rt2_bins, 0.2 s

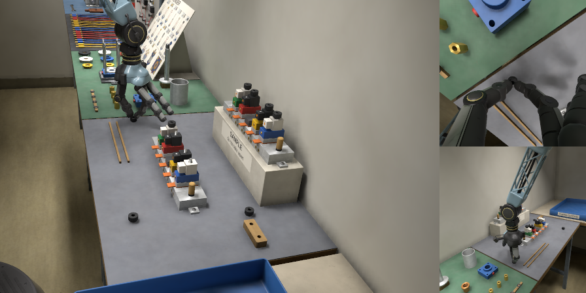R 680 11 37, 2 -2 -100, 50 -87 3, 3, tips 0 -13 176, 30 125 157, 0 13 178, -30 125 157. Camera -73 -1199 681, 62 63 -47, 74 -66 9

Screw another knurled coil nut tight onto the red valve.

0 128 128 128 128 128 128 255 128 130 125 128 126 130 128 123 125 128 126 129
